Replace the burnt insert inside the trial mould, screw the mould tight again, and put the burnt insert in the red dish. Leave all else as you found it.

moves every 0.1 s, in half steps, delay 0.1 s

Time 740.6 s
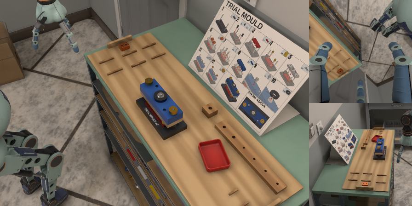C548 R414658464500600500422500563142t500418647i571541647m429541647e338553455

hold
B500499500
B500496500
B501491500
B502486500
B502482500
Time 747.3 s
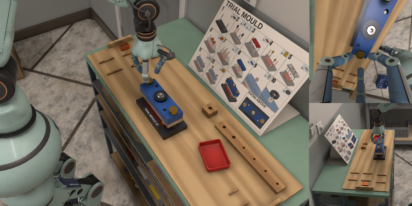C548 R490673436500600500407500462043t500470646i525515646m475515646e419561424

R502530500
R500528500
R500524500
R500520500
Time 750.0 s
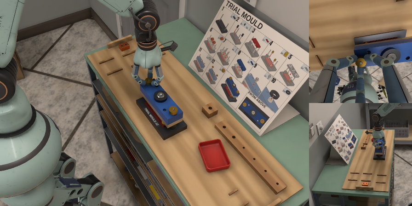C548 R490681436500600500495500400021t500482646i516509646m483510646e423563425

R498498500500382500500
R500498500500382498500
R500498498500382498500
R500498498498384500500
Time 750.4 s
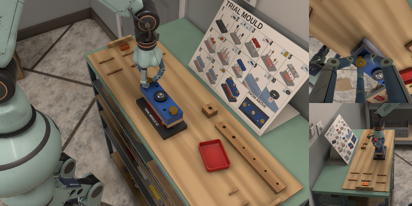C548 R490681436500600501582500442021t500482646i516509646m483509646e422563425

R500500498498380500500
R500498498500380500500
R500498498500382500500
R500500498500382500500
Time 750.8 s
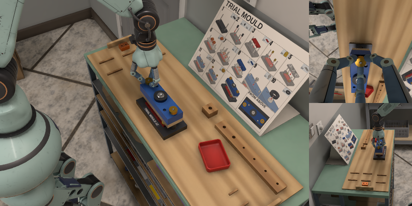C548 R490681436500600500596500527021t500482646i516509646m483509646e423563425

R502498498500380498500
R502498500498380498500
R502498500498382500500
R502498500498382500500
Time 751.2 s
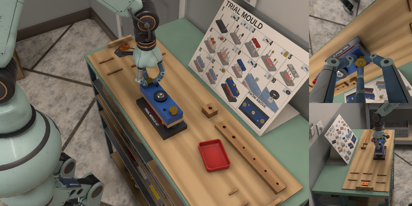C548 R490681435500600500539500592021t500482646i516509646m483509646e423563425

R502498500500380500500
R502498500500380498500
R502500500500382498500
R502498502500382500500
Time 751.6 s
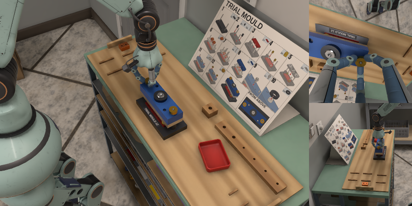C548 R490681435500600500462500593021t500482646i516509646m483509646e423563425

R502498502498382500500
R502498502498380498500
R500498502500390498500t500509496i488494494m512493494
R500498502500432500500t500503499i496498498m504497498
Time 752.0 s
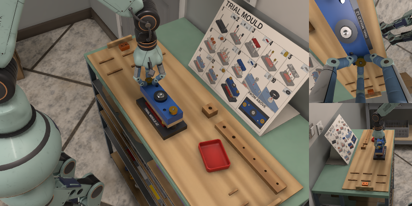C548 R490681435500600500402500520021t500482646i516509646m483509646e423563425

R500500502500486500500t500499500i501500500m499501500
R500500502500548500500t500497500i503501500m497502500
R498500502500594500500t500496500i503502500m497502500
R498500500502614500500m497501500
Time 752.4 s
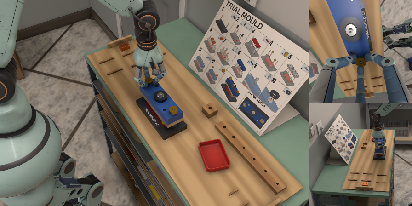C548 R490681436500600500410500544028t500479646i520510646m481511646e422563425

R500500500502620500500t500498500
R500500500500620502500t500498500i501501500
R500500500500618502500t500498500i501501500
R500500500502618500500
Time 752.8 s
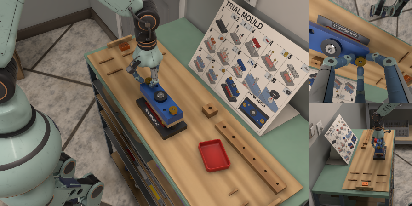C548 R490681436500600500478500598032t500476646i521512646m479512646e423563425

R500500500502620500500
R500500500500620500500m499501500
R500500500500618502500
R500500500502618502500
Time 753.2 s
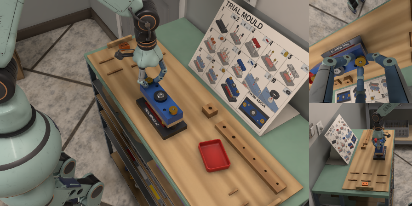C548 R490681436500600500563500578033t500476646i521512646m478512646e422563425

R500500500502616500500
R500500500500618500500
R500500500500620500500
R500500500500620500500
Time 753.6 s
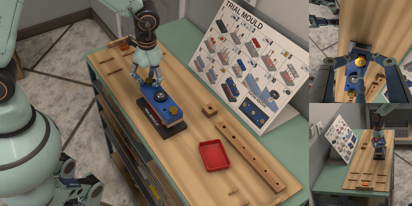C548 R490681436500600500600500500034t500476646i521512646m478513646e422563425

R500500500502616500500
R500500500502618500500
R500500500500620500500
R500500500500620502500
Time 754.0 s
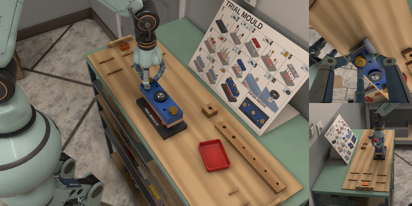C548 R490681436500600500563500423034t500476646i521512646m478513646e422563425

R500500500502618500500
R500500500502618500500
R500500500500618500500
R500500500500618500500
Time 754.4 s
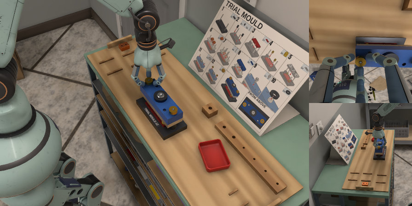C548 R490681436500600500479500402034t500476646i521512646m478513646e423563425

R500500500500618500500
R500500500500620500500
R500500500500610500500t500504500i496498500m504498500
R500500500502570500500
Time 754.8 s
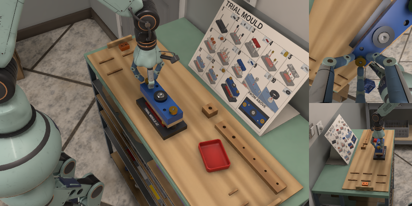C548 R490681436501600500412500453032t500476646i521512646m479512646e422563425

R500500500500526500500t500504500i496498500m504498500
Rt500504500i496498500m504498500
R500500500500500500500t500504500i496498500m504498500
Rt500499500i499499500m501499500
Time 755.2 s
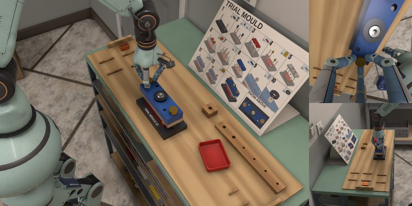C548 R490681436501600500407501463025t500481646i518510647m482511647e422563425

Rt500504498i493496497m507496497
R500500500500492500500t500509496i487492493m513492493
R500500502500450500500t500511495i486492492m514492492
R500500502500406500500t500510496i487492493m513493493
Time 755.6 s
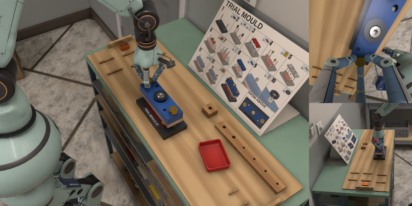C548 R490681435500600500414501449022t500481646i516510646m483510646e422563425

R500500500500386500500t500509496i489492494m511494494
R500498500498382500500
R500498502498380500500t500508497m510494495
R500500502500380500500i490493495
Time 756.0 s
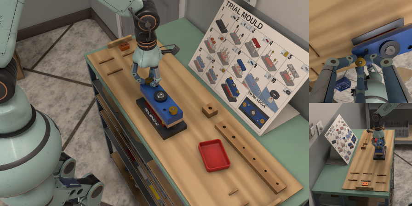C548 R490681436500600500483500401022t500482646i516510646m483510646e422563425

R500500500500380500500t500507497
R500500500500380500500
R500500500500380500500
R500500500500380500500
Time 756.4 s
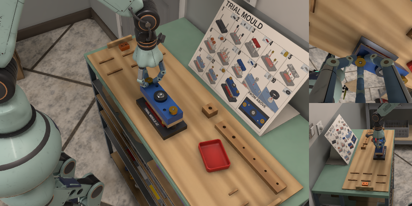C548 R490681436500600500567500426022t500481646i516510646m483509646e423563425

R500500500500382500500
R500500500500382500500
R500500500500380498500i491492495m510495496
R500500500498380498500
